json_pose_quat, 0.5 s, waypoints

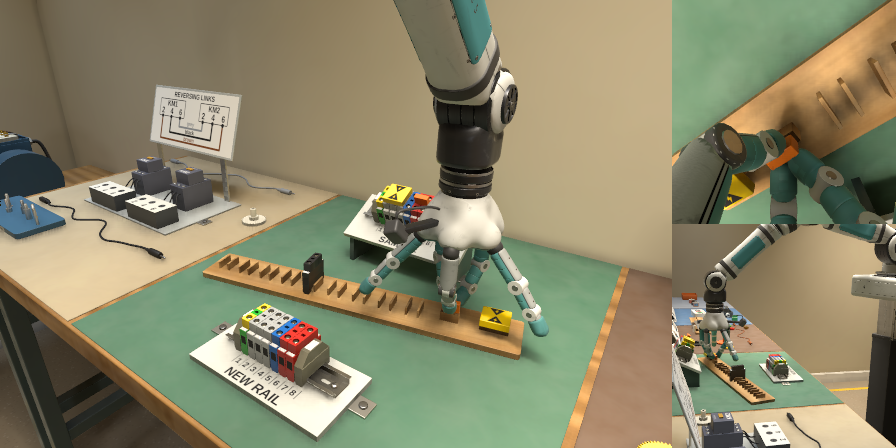R 661 -276 893, 0 0 -100, 98 -20 0, 7, tips 0 -12 147, 107 -35 135, 6 9 147, -7 10 147, -106 -35 135. Camera 144 -244 1220, 89 21 -41, 23 -97 -1
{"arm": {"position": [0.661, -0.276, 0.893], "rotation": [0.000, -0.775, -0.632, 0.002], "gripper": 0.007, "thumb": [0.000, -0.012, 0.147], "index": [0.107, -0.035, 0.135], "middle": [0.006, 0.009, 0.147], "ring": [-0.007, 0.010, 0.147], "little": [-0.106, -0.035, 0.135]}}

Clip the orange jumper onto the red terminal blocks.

{"arm": {"position": [0.644, -0.254, 0.948], "rotation": [-0.001, -0.777, -0.630, 0.002], "gripper": 0.000, "thumb": [0.000, -0.007, 0.144], "index": [0.101, -0.032, 0.139], "middle": [0.003, 0.004, 0.145], "ring": [-0.005, 0.006, 0.145], "little": [-0.101, -0.033, 0.139]}}
